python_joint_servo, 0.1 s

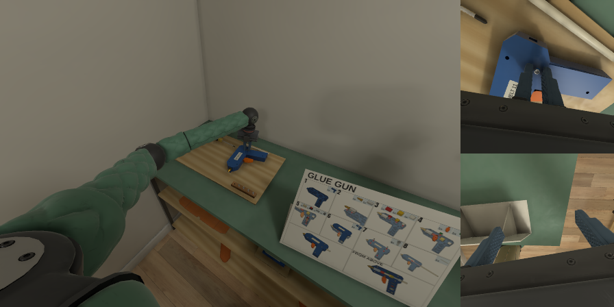R joints 101 81 -89 110 -84 100 -150, 645 -560 1167, 0 0 -100, 0 -100 0, 110. L joints 60 31 -61 79 63 -96 43, 906 200 856, 0 1 -100, 5 -100 -1, 15. Torso joints 712. Base. Head 20 40. Camera 143 25 1480, 71 26 -65, 34 -94 -1
right.servo_j([1.771, 1.411, -1.558, 1.925, -1.471, 1.751, -2.618])
right.gripper.move(0.110)
left.servo_j([1.047, 0.548, -1.073, 1.381, 1.091, -1.670, 0.747])
left.gripper.move(0.015)
torso.move(0.712)
base.move(0.000, 0.000, 0.000)
head.move(0.347, 0.699)

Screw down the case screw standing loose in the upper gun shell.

right.servo_j([1.772, 1.411, -1.557, 1.925, -1.471, 1.753, -2.618])
left.servo_j([1.019, 0.533, -1.019, 1.379, 1.056, -1.698, 1.219])
